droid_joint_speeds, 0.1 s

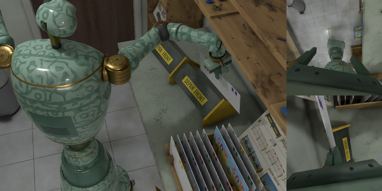R joints 93 24 75 103 54 125 -23, 194 -668 298, 11 -17 -98, -55 81 -20, 2. L joints 130 34 -99 110 -94 111 -142, 370 122 395, 0 0 -100, 0 -100 0, 110. Torso joints 422. Base. Camera -908 -519 1357, 66 12 -74, 16 -99 -2

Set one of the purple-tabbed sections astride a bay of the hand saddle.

[-0.18, -0.30, -0.09, -0.12, 0.19, 0.09, 0.36, 1.00, 0.00, -0.01, 0.01, 0.01, 0.00, 0.00, 0.01, 0.00, 0.000, 0.000, 0.000, 0.00]
